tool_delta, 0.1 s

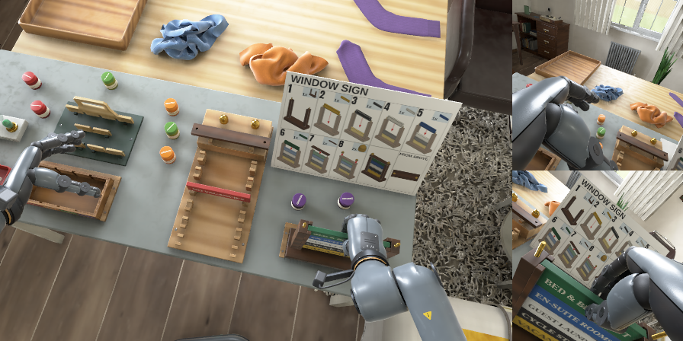R 200 815 162, 1 99 12, 20 -12 97, 7, tips 17 35 123, 25 58 125, 6 58 124, -14 42 57. L -312 636 259, 68 67 30, 42 -3 -90, 96, tips 17 13 122, 29 -106 123, 6 -107 125, -18 -107 121. Base. Camera 1858, 0 93 36, 100 0 0

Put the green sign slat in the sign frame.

R500500501500500500493t500510497i499494498m500495498r500501500 L500500500 B500500500
